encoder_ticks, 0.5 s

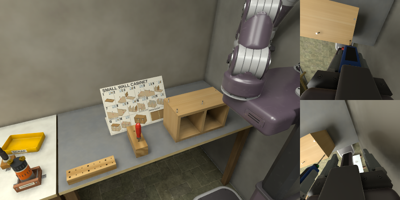R joints 15 7 50 94 0 29 -3, 379 -274 1179, 0 0 -100, -20 -98 0, 80. L joints -42 28 31 89 1 33 42, 350 -79 1166, -2 1 -100, 1 -100 -1, 46. Torso joints 987. Base. Camera -353 691 1659, 77 -29 -57, -37 -93 -2
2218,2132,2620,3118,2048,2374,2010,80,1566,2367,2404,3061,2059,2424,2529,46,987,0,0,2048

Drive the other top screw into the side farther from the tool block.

2219,2133,2618,3115,2049,2378,2009,80,1570,2380,2416,3059,2079,2398,2498,36,986,0,0,2048
